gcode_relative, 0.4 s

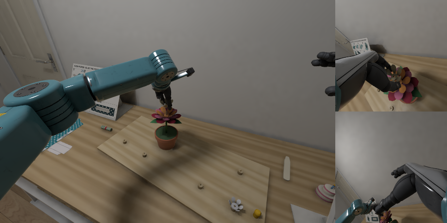R 502 -211 457, 26 97 -3, 94 -24 23, 96, tips 15 -12 123, 21 106 124, 4 106 125. L 686 145 241, 15 -19 -97, -77 -64 1, 24, tips 15 -19 124, 15 -72 125, 6 -43 72. Base. Camera 168 20 549, 82 19 -54, 22 -97 0

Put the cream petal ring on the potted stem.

T2 G91 G1 X1.4 Y-0.3 Z-9.9 A-0.7 B-0.1 C0.0 S23.2
T2 M100 (thumb) 1.7 -0.4 0.1
